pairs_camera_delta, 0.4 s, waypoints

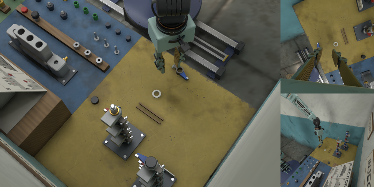R 101 -104 1206, 5 41 91, -93 36 -11, 46. Camera 1223, -6 -40 -91

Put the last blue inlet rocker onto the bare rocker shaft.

position x=+49 y=-9 z=+94 rotation rx=+0.2 ry=-3.1 rz=-8.3
